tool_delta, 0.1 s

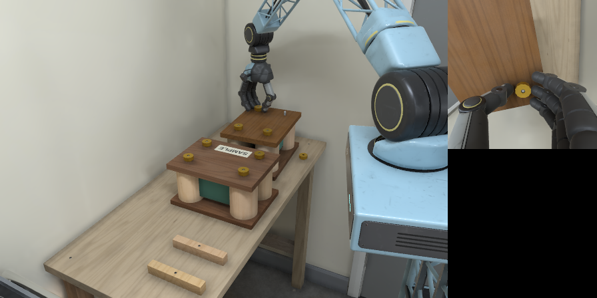R 120 580 1462, 1 100 -1, -72 1 70, 35, tips 0 -30 176, 30 27 178, 0 28 178, -30 28 178. Base. Camera 754, -1 47 88, 100 3 0

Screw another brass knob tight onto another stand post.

R499499500500500501492t500505500i500495500m500495500r500496500 B500500500
